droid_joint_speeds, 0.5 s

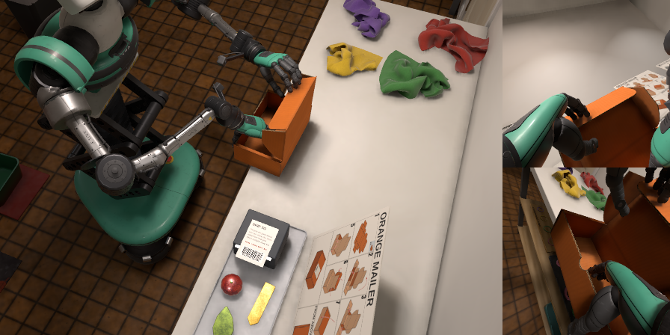R joints 70 35 -74 103 45 -65 34, 525 -23 819, 0 -7 -100, 84 55 -4, 96, tips 16 -8 123, 21 106 124, 4 107 125, -12 107 122, -28 104 102. L joints 30 41 -33 116 -2 -17 53, 592 74 979, 70 -47 -53, -51 19 -84, 47, tips 15 -18 124, 21 -75 126, 4 -85 124, -12 -85 119, -27 -77 110. Torso joints 214. Base. Camera 818 -864 2073, -18 51 -84, 94 34 0

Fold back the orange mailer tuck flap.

[0.00, 0.00, 0.00, 0.00, 0.00, 0.00, 0.00, 0.12, 0.000, 0.000, 0.000, 0.000, 0.000, 0.000, 0.000, 0.000, 0.000, 0.000, 0.000, 0.000, 0.000, 0.000, 0.000, 0.15, -0.08, -0.13, -0.25, 0.06, 0.07, -0.04, 0.55, 0.000, 0.000, 0.000, 0.000, 0.000, 0.000, 0.000, 0.014, 0.004, -0.002, 0.008, 0.005, 0.000, 0.000, 0.000, 0.000, 0.000, 0.000, 0.000]
